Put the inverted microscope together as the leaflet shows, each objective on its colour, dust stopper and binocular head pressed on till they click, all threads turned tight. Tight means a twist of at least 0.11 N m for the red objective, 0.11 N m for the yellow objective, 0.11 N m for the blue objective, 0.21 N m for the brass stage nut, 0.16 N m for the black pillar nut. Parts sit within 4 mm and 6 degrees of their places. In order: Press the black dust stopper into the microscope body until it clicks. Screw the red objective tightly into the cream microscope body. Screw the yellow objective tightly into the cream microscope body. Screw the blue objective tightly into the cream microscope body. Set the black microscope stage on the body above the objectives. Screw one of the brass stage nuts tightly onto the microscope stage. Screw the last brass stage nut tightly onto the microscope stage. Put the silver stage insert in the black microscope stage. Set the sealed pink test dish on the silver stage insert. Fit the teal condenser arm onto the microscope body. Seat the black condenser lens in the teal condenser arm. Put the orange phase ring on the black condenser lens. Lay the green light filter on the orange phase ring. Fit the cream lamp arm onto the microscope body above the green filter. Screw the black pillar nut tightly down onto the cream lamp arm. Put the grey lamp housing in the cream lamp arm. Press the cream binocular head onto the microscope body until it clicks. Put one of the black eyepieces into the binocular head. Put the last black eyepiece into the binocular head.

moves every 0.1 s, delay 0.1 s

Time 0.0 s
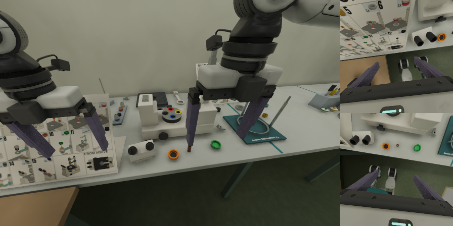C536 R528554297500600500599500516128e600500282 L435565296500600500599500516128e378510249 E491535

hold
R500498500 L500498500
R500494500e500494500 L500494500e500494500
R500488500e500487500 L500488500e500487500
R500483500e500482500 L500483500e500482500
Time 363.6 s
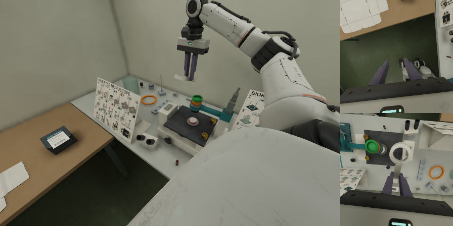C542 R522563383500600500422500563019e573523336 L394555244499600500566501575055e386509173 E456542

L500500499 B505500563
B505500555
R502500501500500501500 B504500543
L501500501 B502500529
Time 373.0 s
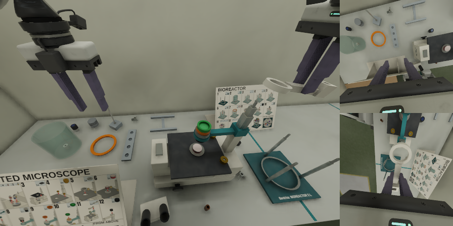C542 R581537313527596502492500600019e608489254 L440555314499600500600501503055e383509272 E502542

R452499498500500495500e469482516
R452499497500500495500e465484517
R452499497501499494500e461484515
R452499497501499494500e455480509
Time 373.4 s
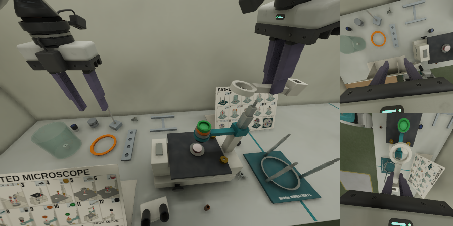C542 R562536312534594503492500600019e597483260 L440555314499600500600501503055e383509272 E502542

R454499497500500495500e454482507
R463501498500500496500e464491508
R474505499e476497507
R487511500500500499500
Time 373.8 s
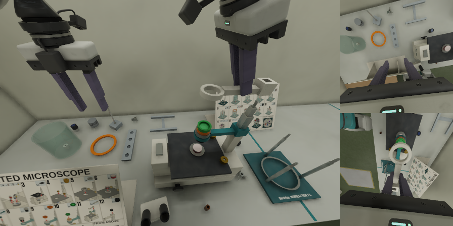C542 R544537311542591503492500600019e578476264 L440555314499600500600501503055e383509272 E502542

R495513500
R499509500
hold
hold
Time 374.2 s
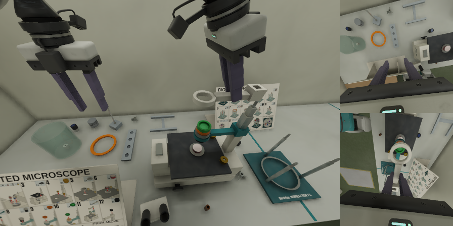C542 R542541311542591503492500600019e575477266 L440555314499600500600501503055e383509272 E502542

hold
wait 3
R506501500
R513502500
R515502501
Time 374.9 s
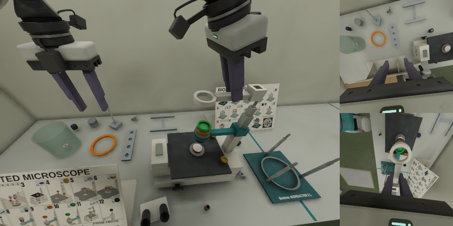C542 R543542311542591503492500600019e578477266 L440555314499600500600501503055e383509272 E502542

R512502501
R507502500
hold
hold
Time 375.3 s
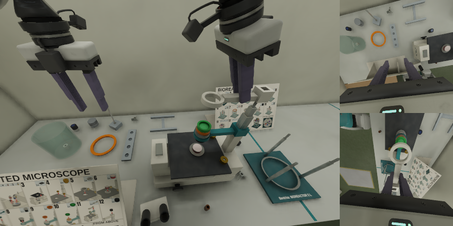C542 R548543312542591503492500600019e580478265 L440555314499600500600501503055e383509272 E502542

hold
R500500500
R500502500
R500504500
R500505500
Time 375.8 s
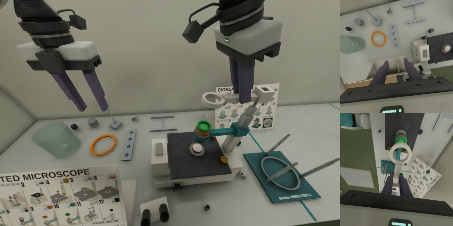C542 R548543312542591503492500600019e580478265 L440555314499600500600501503055e383509272 E502542

R500505500
R500505500
R500505500
R499504500
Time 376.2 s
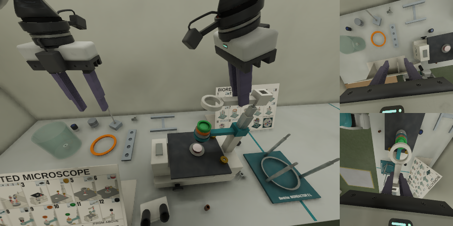C542 R548546312542591503492500600019e581479266 L440555314499600500600501503055e383509272 E502542

R499504500e499498498
R500504500
R500504500
R500505500
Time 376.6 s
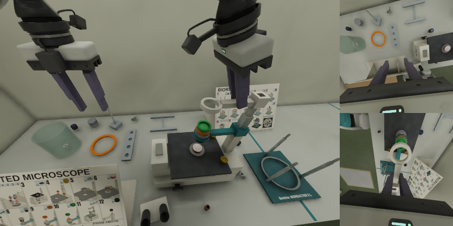C542 R548548312542591503492500600019e580479266 L440555314499600500600501503055e383509272 E502542

R500505500
R500505500
R500505500
R500505500
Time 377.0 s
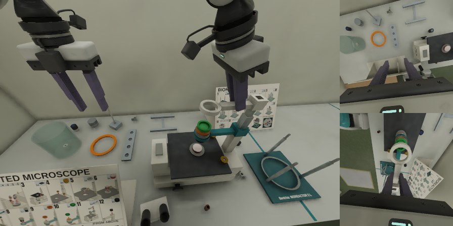C542 R548550312542591503492500600019e581479267 L440555314499600500600501503055e383509272 E502542

R501505500
R500504500
R500505500
R500505500
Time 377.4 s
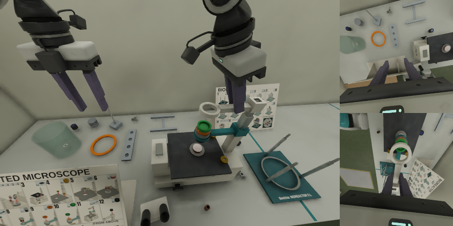C542 R548552312542591503492500600019e581480268 L440555314499600500600501503055e383509272 E502542

R501504500
R501504500
R501505500
R500505500
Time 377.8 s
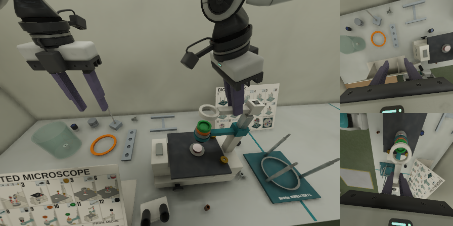C542 R548554312542591503491500600019e581481268 L440555314499600500600501503055e383509272 E502542

R500505500
R500505500
R501505500
R501505500
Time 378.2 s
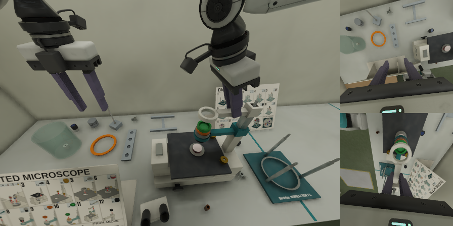C542 R548557312542591503492500600019e581482269 L440555314499600500600501503055e383509272 E502542

R501504500
hold
hold
R501500500500500500500
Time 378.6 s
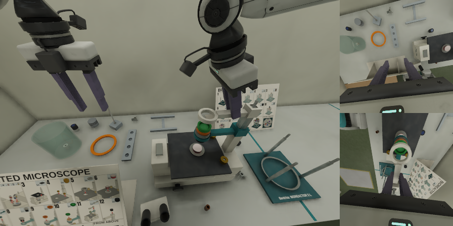C542 R548557312543590504492500600019e581482270 L440555315499600500600501503055e383509272 E502542

hold
hold
hold
R500500500
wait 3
R500500500500500500511
hold
hold
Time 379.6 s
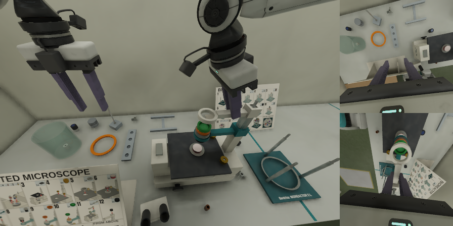C542 R548557312543590504492500600019e581482270 L440555314499600500600501503055e383509272 E502542

hold
hold
hold
R500493500500500501500
R502485500
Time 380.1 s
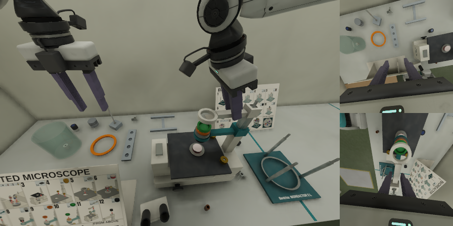C542 R548557312543590504492500600030e581482270 L440555314499600500600501503055e383509272 E502542

R507480503499498502500
R513477507499497502500
R522472513498495503500
R530469518497493504500e517501491
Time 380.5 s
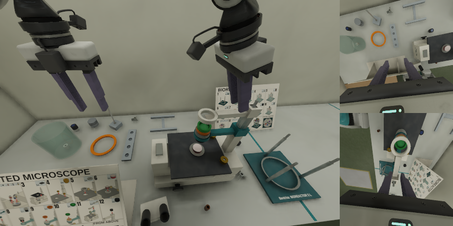C542 R552547314540592504488501599030e586481266 L440555314499600500600501503055e383509272 E502542

R537474521496493504500e518504493
R541482523496492504500e518508497
R543491525497492504500e518511499
R543499526498492504503e517513502
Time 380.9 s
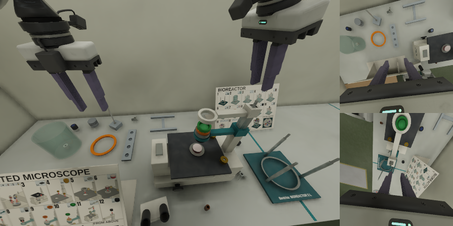C542 R566538322534594503478505597030e593483264 L440555314499600500600501503055e383509272 E502542

R542510525498491504500e517516503
R539520523497491504507e516518504
R530532518498491504500e517520504
R521543513499491504505e519522502
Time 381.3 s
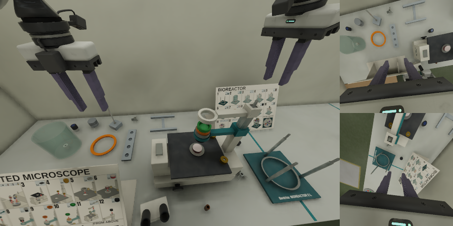C542 R585541333526596502465508593037e600490266 L440555314499600500600501503055e383509272 E502542

R513549508499491504500e519523501
R508551506499491504506e517522501
R506552505499492504500e514521501
R506552504499492505505
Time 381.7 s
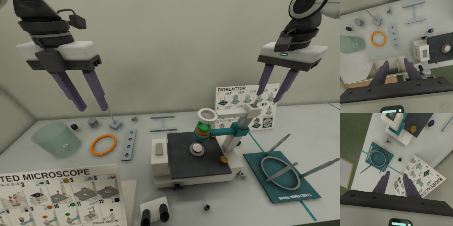C542 R592563337520598502452507587048e608500267 L440555314499600500600501503055e383509272 E502542

R506551504499492505500
R506551505499492504506
R506552504499492504500e506522505
R506552504499492505505e504521505
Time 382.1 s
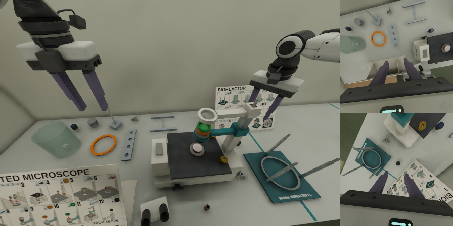C542 R595586339513599502441506581059e613511268 L440555314499600500600501503055e383509272 E502542

R507551504499492505500e503523506
R507552504499492504505e501524507
R506552504499492504500
R506551504499493504504
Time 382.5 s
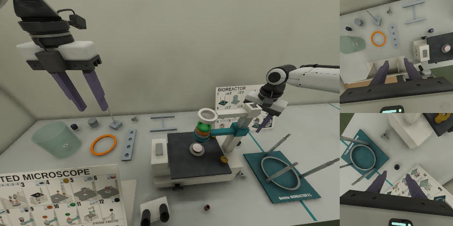C542 R598609341505600501431503572069e614521271 L440555314499600500600501503055e383509272 E502542

R506546504499494504500
R504540503500495503500
R502531502500497502500e494514505
R501522501
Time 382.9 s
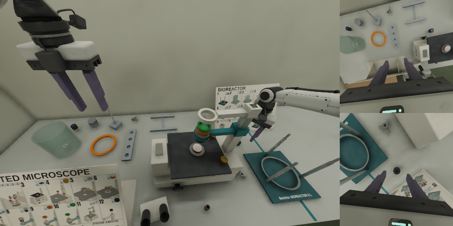C542 R600630342499600499424500565073e612534275 L440555314499600500600501503055e383509271 E502542

R501511501
R500503500
hold
hold
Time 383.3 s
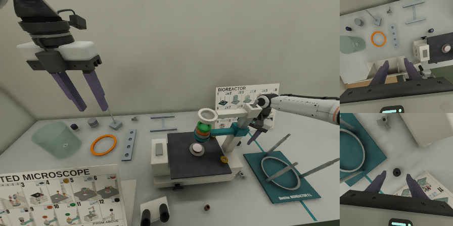C542 R600636343499600499424500565073e610537276 L440555314499600500600501503055e383509272 E502542

hold
R499507501501499499500
R499515501501499499495
R499520500501500499500
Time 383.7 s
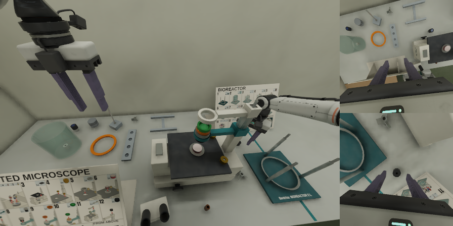C542 R600640343500600500423500564073e610538277 L440555314499600500600501503055e383509272 E502542

R499519500501501499474
R500516500
R500512500
hold
